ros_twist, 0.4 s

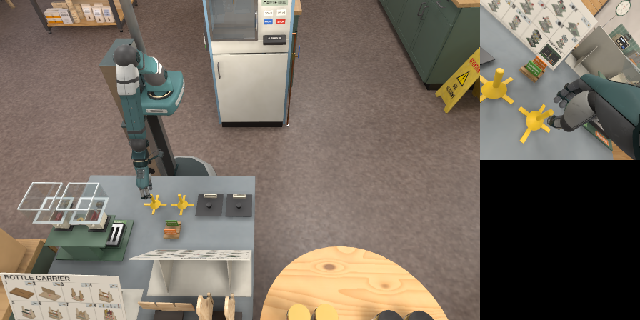R 100 -519 871, 0 0 -100, 4 -100 0, 29, tips 15 25 125, 24 69 125, 6 69 125. Base. Camera 655 -1303 2067, -10 64 -76, 99 9 -5

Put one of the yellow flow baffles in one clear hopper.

twist: {linear: {x: 0.000, y: 0.001, z: -0.054}, angular: {x: 0.00, y: 0.00, z: 0.00}}
gripper: {position: 0.029}
thumb: {thumb_x: 0.000, thumb_y: 0.000, thumb_z: 0.000}
index: {index_x: 0.000, index_y: 0.000, index_z: 0.000}
middle: {middle_x: 0.000, middle_y: 0.000, middle_z: 0.000}
cmd_vel: {linear: {x: 0.000, y: 0.000}, angular: {z: 0.000}}
